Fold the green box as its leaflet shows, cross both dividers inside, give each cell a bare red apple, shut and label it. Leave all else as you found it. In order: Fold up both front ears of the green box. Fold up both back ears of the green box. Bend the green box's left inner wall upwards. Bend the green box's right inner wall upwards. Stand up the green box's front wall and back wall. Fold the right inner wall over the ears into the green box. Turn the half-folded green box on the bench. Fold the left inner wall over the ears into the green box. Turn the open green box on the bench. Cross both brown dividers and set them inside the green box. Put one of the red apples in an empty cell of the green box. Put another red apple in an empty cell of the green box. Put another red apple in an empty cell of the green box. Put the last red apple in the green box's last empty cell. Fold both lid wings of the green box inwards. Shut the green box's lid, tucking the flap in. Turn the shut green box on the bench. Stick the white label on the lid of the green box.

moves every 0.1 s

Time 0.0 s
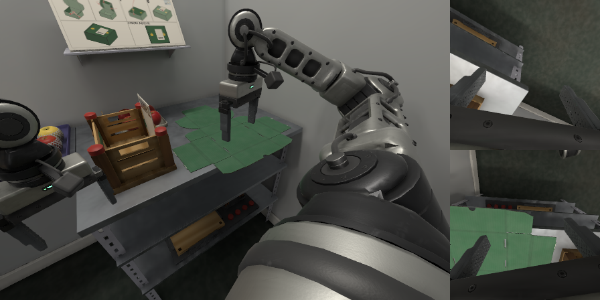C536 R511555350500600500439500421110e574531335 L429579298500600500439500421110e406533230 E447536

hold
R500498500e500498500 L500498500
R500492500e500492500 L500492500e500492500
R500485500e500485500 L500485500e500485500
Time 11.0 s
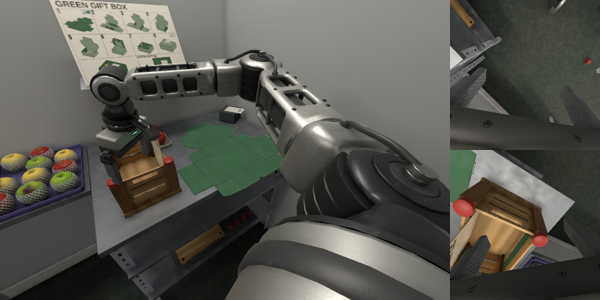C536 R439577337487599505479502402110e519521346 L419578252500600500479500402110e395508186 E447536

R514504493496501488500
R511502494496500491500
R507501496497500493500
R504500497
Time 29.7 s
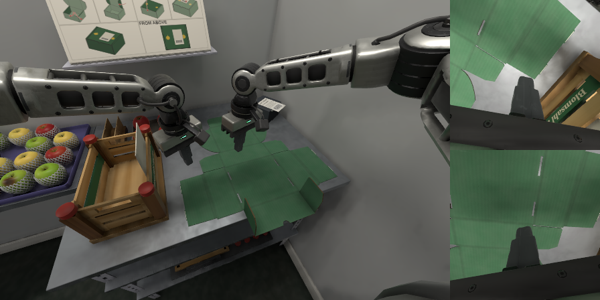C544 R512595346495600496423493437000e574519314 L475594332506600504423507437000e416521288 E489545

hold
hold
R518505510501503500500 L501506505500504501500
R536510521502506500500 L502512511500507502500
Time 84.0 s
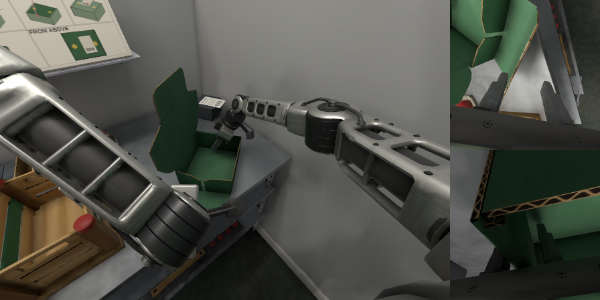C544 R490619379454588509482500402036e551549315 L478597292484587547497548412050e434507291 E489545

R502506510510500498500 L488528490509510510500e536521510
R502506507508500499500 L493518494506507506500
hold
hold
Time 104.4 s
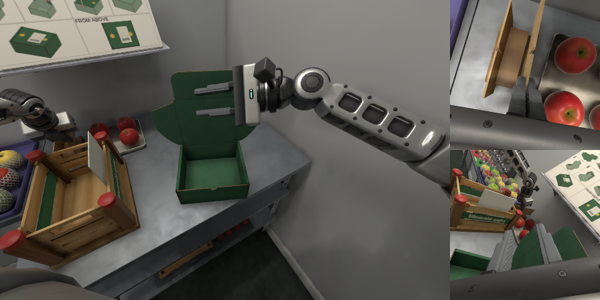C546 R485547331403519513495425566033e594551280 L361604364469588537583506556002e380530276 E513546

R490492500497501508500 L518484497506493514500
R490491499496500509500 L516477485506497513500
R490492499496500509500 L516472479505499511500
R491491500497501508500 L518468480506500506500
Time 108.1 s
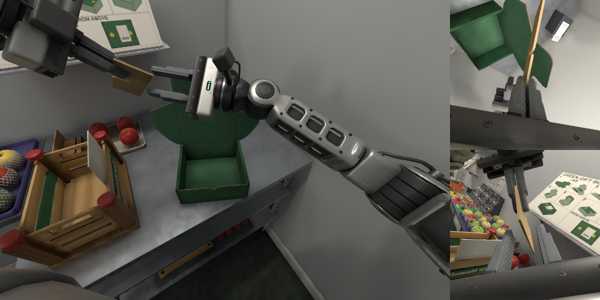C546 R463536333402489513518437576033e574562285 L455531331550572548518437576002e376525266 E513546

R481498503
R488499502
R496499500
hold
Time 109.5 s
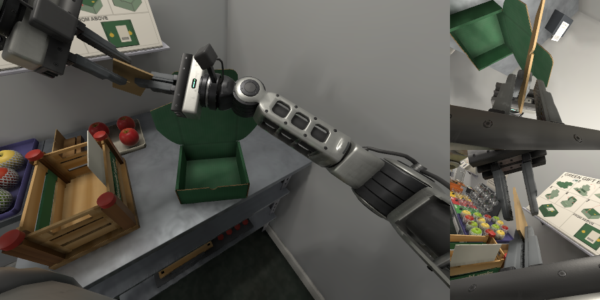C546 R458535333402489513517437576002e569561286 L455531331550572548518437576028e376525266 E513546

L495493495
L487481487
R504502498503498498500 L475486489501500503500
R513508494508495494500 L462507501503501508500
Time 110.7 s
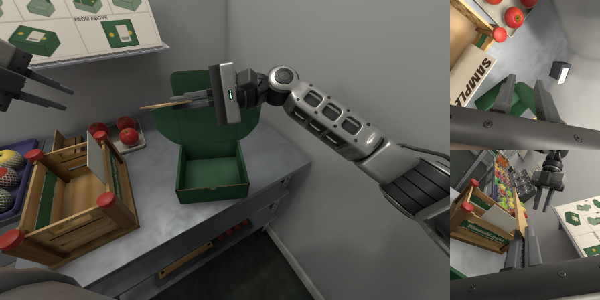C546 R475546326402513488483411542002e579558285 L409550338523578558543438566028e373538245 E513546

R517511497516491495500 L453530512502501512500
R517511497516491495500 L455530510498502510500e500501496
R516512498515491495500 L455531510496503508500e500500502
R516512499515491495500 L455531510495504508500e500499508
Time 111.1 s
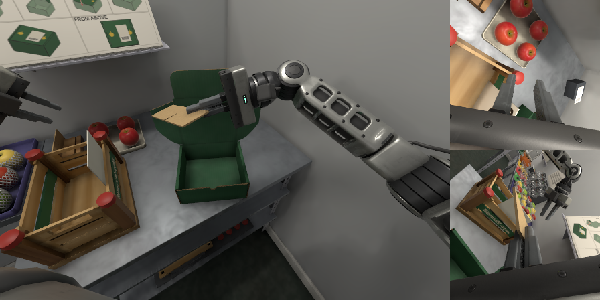C546 R483551325405524480472405517002e581557285 L389563343513581557554446565028e373538242 E513546

R515511500516491495500 L455532509494504508500
R515511501516491496500 L455532509494504508500
R515512502515491496500 L456531509494504508500
R515512502515490496500 L458531510493504509500
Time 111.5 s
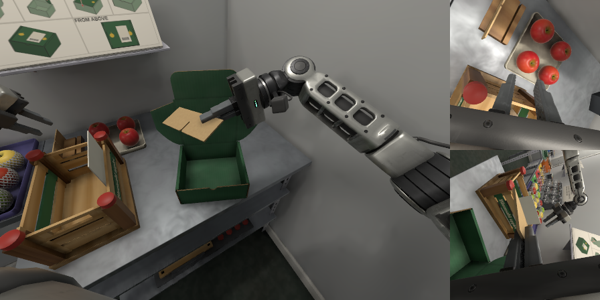C546 R488555325409534475467406494002e582555285 L372576346507586550562457565028e373536248 E513546

R514511503515490495500 L463530510493505511500
R514511503515490495500 L470528511495508513500
R514511504515490496500 L476526511496509515500
R514511505516491496500 L480524511496509516500
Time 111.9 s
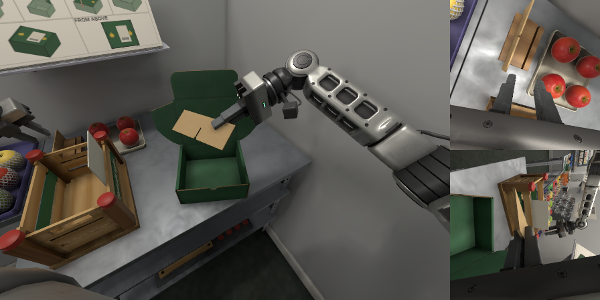C546 R495561327417547470463414465002e582553286 L356590351495591541576477561028e374532258 E513546

R514511505515490495500 L483522511495509516500
R514511505515490495500 L484522511495510516500
R510508504511492496500 L488517509497508513500
R505504502505496498500 L494508504
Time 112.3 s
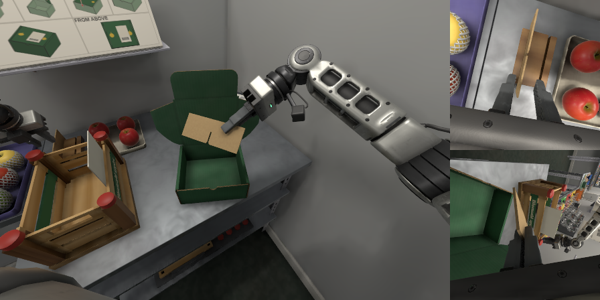C546 R501565329424559471465426443002e582550287 L349599355480591537586499550028e376531267 E513546

hold
hold
hold
L500513501
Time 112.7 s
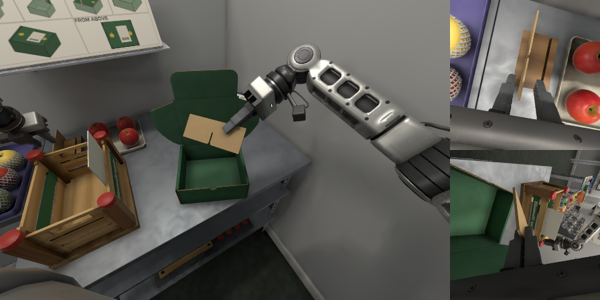C546 R501565329425559470465427442002e581550287 L349599355479590537587500550028e376531267 E513546

L500527501
L499530501
L499525502
L499514501
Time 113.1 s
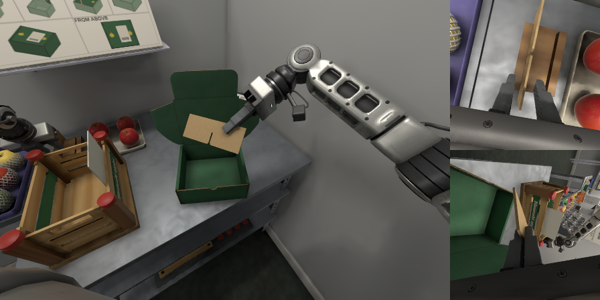C546 R501565329425559470465427442002e581550287 L349611356479591537586500550028e378532272 E513546

L500505500
hold
L500500500500500500472
hold
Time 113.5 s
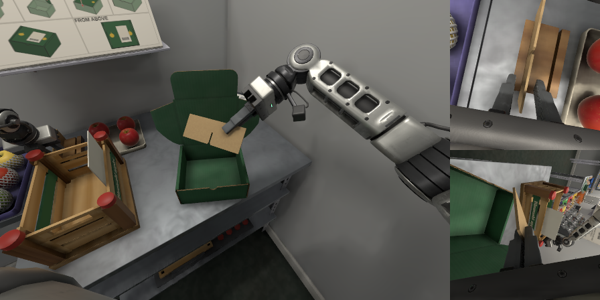C546 R501565329425559470465426442002e581550287 L348612356479590537587500550021e378532273 E513546

hold
hold
hold
hold
R504503501505497499500e504495500 L500494500
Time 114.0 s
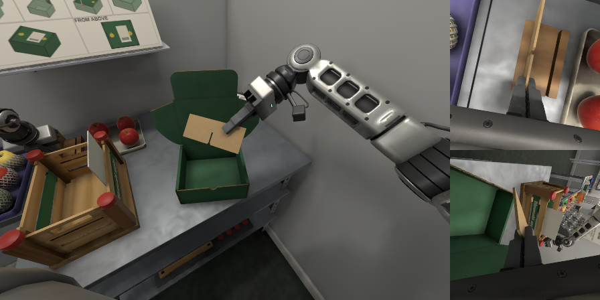C546 R501565329425559470465427441002e581550287 L348612356479591537587500550002e378532273 E513546

R507506503509495497500 L500487500
R509507504510493497500 L500480499
R509507504509493497500 L501476499500499499500
R509507504509493496500 L506467496502495496500
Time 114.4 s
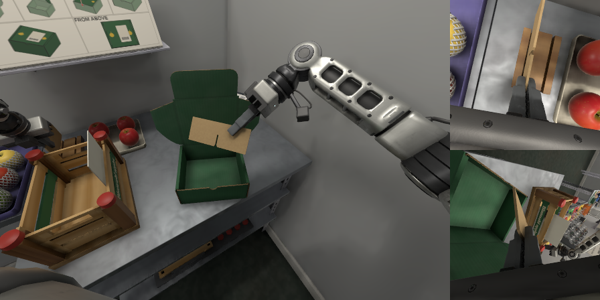C546 R505568331431567472469438428002e582547287 L349602356479591537586498551002e377531269 E513546

R509506504510493496500 L511459492505491493500
R509506504510493496500 L514455489506488491500
R509507504509492496500 L515456489506488490500
R509507505509492496500 L517457489506488490500e497507477
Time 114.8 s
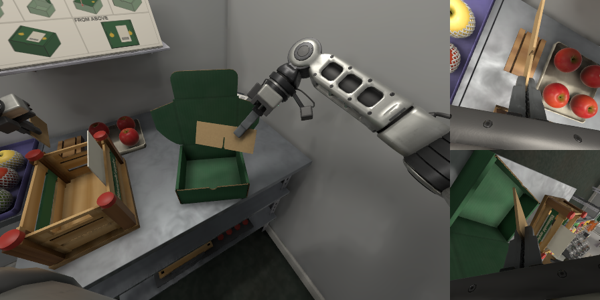C546 R509571332438574475474450417002e582546288 L355583351484589542575483564002e374532258 E513546

R508506505509493496500 L520459489506489490500e498510480
R509506504509493496500 L527461488506492491500e498508483
R509506504509493495500 L534465488504496492500e499505486
R509507505509493495500 L541471486501502495500e499503490
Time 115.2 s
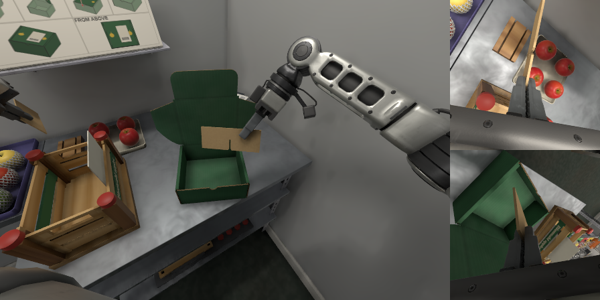C546 R513574334446581479481464409002e583544288 L367567346491587548565469569002e373535250 E513546

R508506505509492495500 L547475486499508498500e500502495
R508506504509492495500 L551481486498510500500e500502499
R508505504509492495500 L554483486498510499500
R509507504508493495500 L554485486498510499500
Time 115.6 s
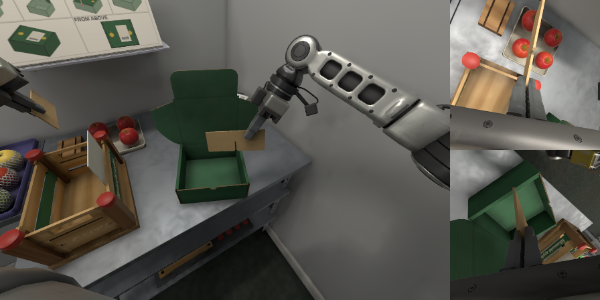C546 R516576336454587484490477403002e583543288 L389558339498588547573470561002e373536248 E513546

R509506505508493495500 L554484486498510499500
R509506505508492495500 L555486486498510499500
R509505504508492495500 L555488486498510499500
R509505504508492494500 L555494485498510500500
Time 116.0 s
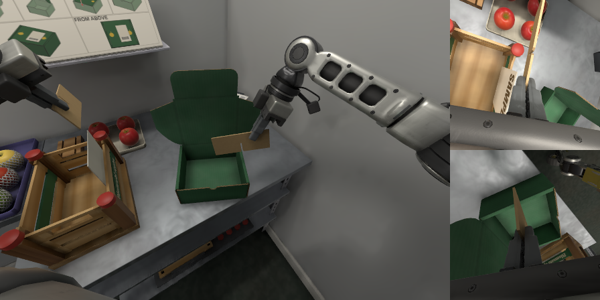C546 R520578338461591489499488401002e584542288 L409553334504589545580470552002e373533253 E513546

R509505504508493494500 L555500484497510501500
R508505504508493494500 L552509484496507503500
R508505504507493495500 L550517484496503505500
R505503503504495497500 L547525485496502506500
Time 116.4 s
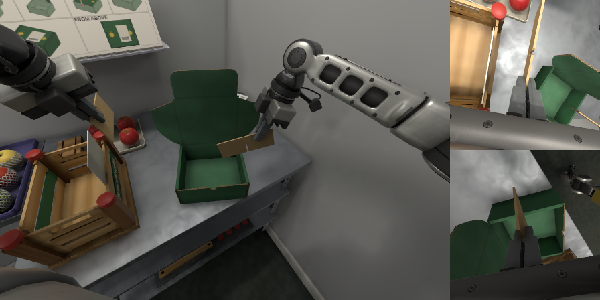C546 R524581340470595497510500400002e586541287 L434557326502592540586478545002e375528263 E513546

L544529485495502506500e514484537
L542532485495501506500
L542531486496501506500
L543532487495501506500
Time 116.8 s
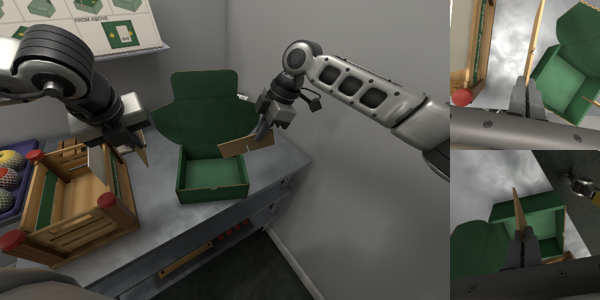C546 R524581340471596497511500401002e586541287 L453571320494594533589490544002e384522282 E513546

R500500500500500500500 L544530490495502506500
L545528496498506506500
L546524502502511504500e549499542
L546521508504515503500e545499533
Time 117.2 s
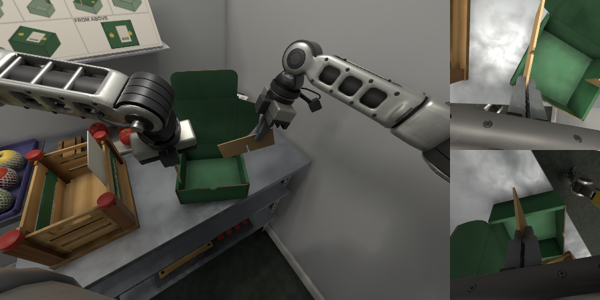C546 R524581340471596497511500401002e586541287 L472583319490594533594498534002e403520304 E513546

L546518512505517502500
L546517515506517502500
L543515514506516502500
L527509509504510502500
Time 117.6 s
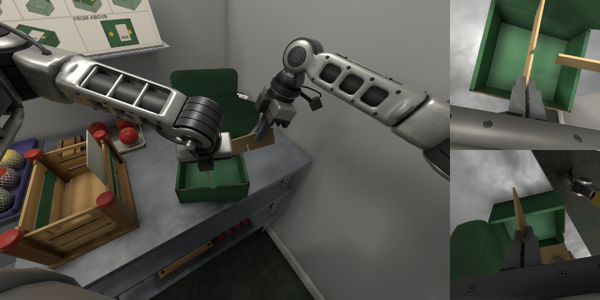C546 R524580340471596497511500401002e585540287 L490589325495591542599500511002e422522314 E513546

L509503503501504501500
hold
L499499500500500499500
L500501501
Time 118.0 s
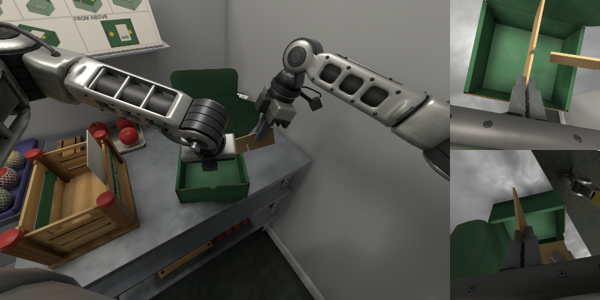C546 R524580340471596497511500401002e586540287 L491589325496590543600499510002e425522315 E513546

L500510502
L500520504
L500527503
R499501500500500501500 L500531502e505515503
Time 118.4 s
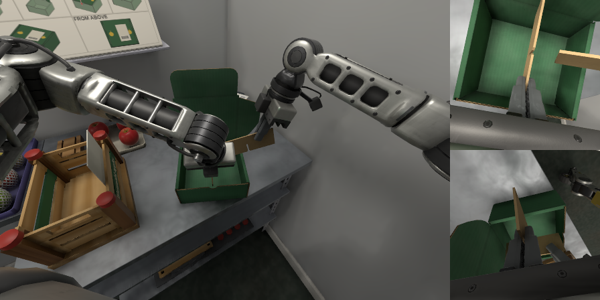C546 R524581340471596497511500401002e586540287 L491598326496590542599500510002e425527315 E513546

R492506500499500506500e502499499 L500533500e506516502
R485511499499500512500e502515496 L500532500e506517502
R482514499499500516500e502526494 L500527500
R480513499499500516500e500523494 L500519500
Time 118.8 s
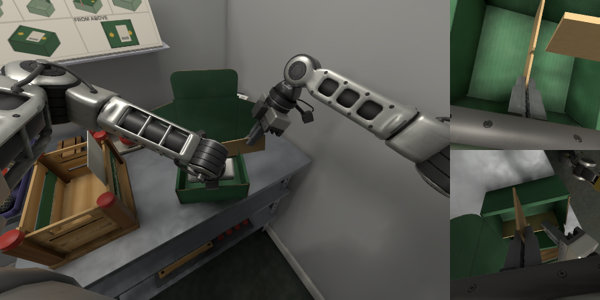C546 R517586340454589496511500401002e586546286 L491611326496590542600500510002e427534316 E513546

R476513498499500513500 L500510499
R472513498499500509500
R469513497499500505500
R467511497
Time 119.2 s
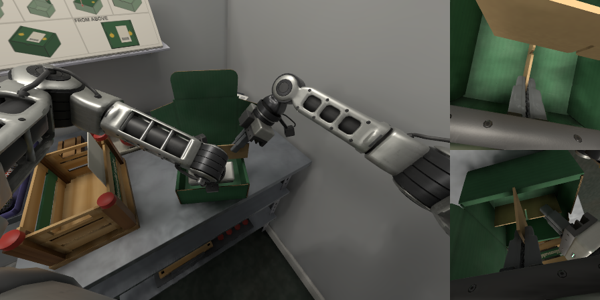C546 R505591339444583494511500401002e582553286 L491613326496590542600499510002e428536316 E513546

R473513497
R482513498 L500500500
R492509499
hold
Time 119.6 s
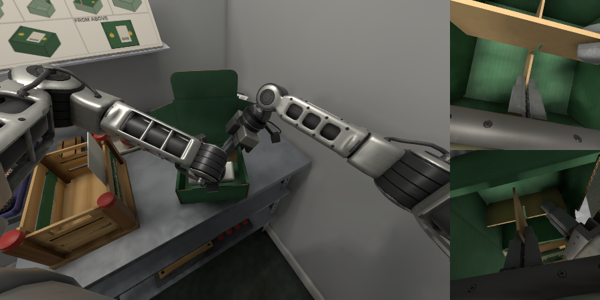C546 R498596338444583494511500401002e576555287 L491613326496590542600499510002e428536316 E513546

hold
hold
R500502499
R499504498
R499508499
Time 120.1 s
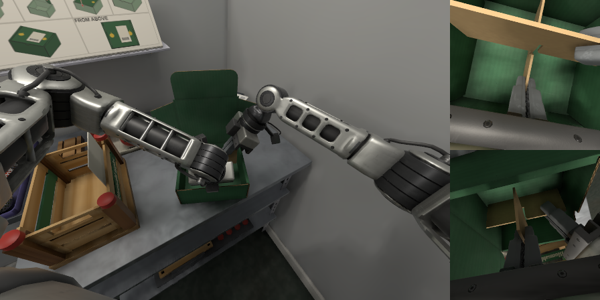C546 R498597337444583494511500401002e576556287 L491613326496590542600499510002e428536316 E513546

R500512500
R500517500
R500518500 L500500500500500500520
R500515500
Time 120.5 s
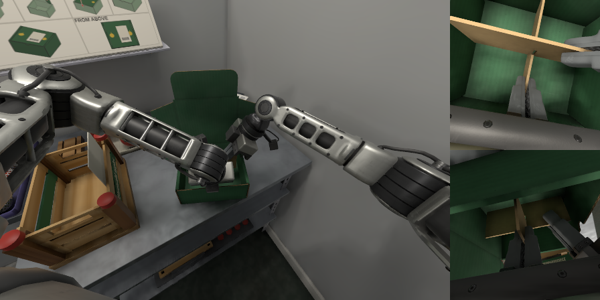C546 R498603337444583494511500401002e576559286 L491613326496590542600499510016e428536316 E513546

R500510500
R500508500
R500508500
R500509500
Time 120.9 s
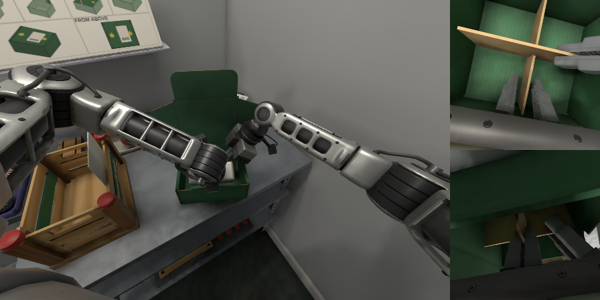C546 R498607337444583494511500401002e575561285 L491613326496590542600499510022e428536316 E513546

R500511500
R500513500
R500513500
R500508500
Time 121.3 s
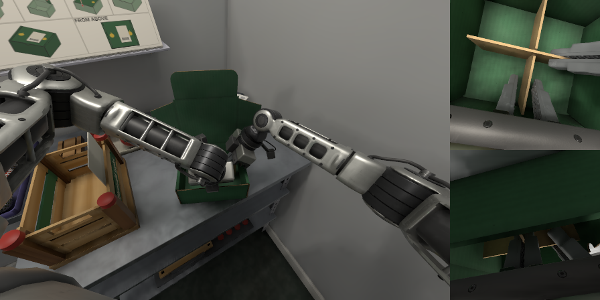C546 R498612337444583494511500401002e574563284 L491613326496590542600499510022e428536316 E513546

hold
hold
R500500500500501500520 L500498499
R501498500 L500494498
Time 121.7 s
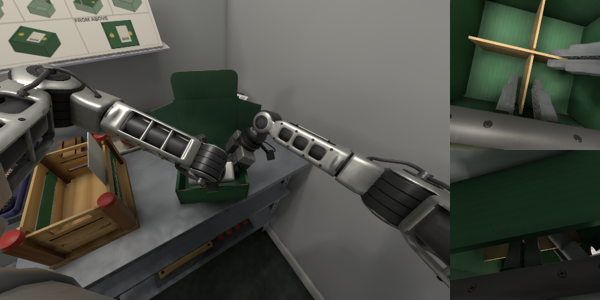C546 R498613337444583494510500401010e574563284 L491613326496590542600500510022e428535316 E513546

R508489501500500500500e509492502 L501486494
R515477502 L501477490
R518466502 L501466490
R517461502500501500500 L500458492499501500500
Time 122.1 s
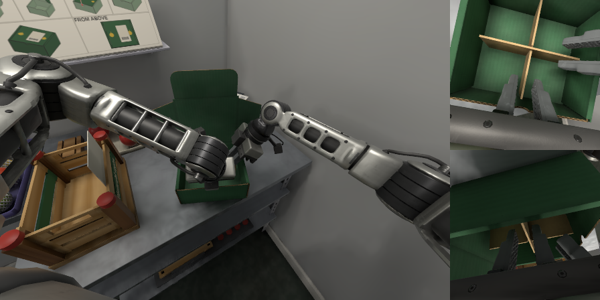C546 R503604338444583495510500401022e579559284 L492603323496590543600499510022e427531316 E513546

R516470503499508499500 L495455498496505497500e477472491
R515484505498515497500 L488455504494509494500e459473483
R514491508498518497500 L478457510496510494500
R515493510498518497496 L470460515500510496504
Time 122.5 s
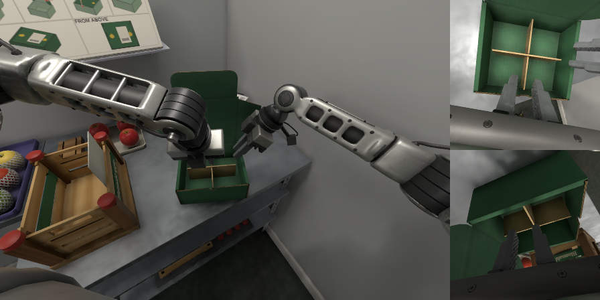C546 R510595340447584503492499400022e586555283 L487584324507593537600493499022e412521309 E513546

R518496510498519497500 L464465518504510498500
R518493511498519497496 L460467519507509500508
R519493511498519497500 L457472520509509503500
R519493511498518497497 L455475522511509506507
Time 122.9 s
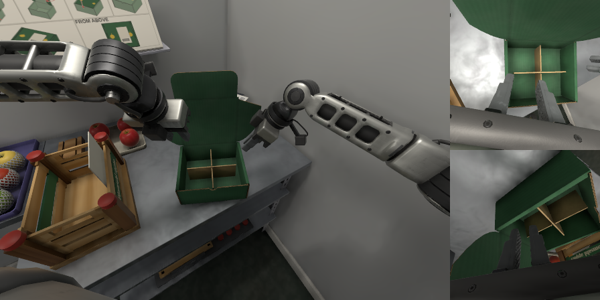C546 R518593345453587515464497407014e590553282 L470570332513589544599494485034e392520293 E513546

R520494511499518497500 L454478524512509508500
R520494511499519497500 L454482523512510510507
R521493512499519497500 L455487523511510512500
R521493512498519497497 L456490523510509514508
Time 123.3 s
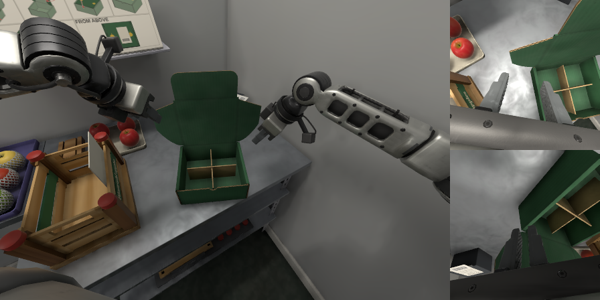C546 R527590350462589525440497420011e593550281 L450562342508582557595511471048e381524278 E513546

R521494512499519498500 L457494523509509515500
R521494512499519498497e505490501 L457497523508509515507
R520494512499519497500 L456500524506509516500
R519494512499519497500 L456503524504509517507
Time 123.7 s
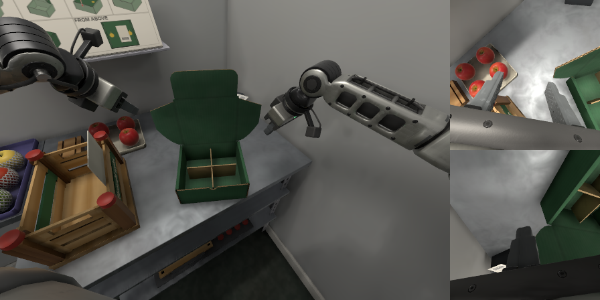C546 R535586355474591533420498440000e595545281 L431560352499575566585535461063e377527270 E513546

R519494511499518498500 L455507525502509517500
R519494510499518498500 L453511524501509516507
R519495510499519498500 L452514523499509515500
R516496509500518498500 L452518521496508514508
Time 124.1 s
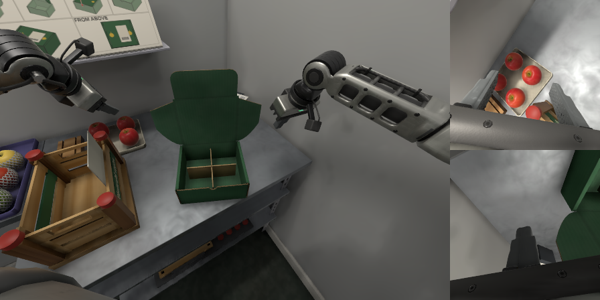C546 R544584359486592537406500465000e594543282 L411564362490573567569554451077e376529266 E513546

R510497505500511498500 L454523518494508512500
R504499502 L456527514493508510500
L457532509492507506500
L460536504490506501500
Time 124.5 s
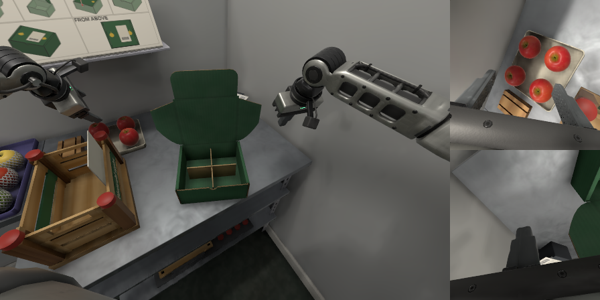C546 R546583361492592538403502474000e594542283 L392576368487578561555557439085e376530267 E513546

L465540498489505496500
L471542493489504491500
L480538490490501487500
L488531489491499485500e503499508
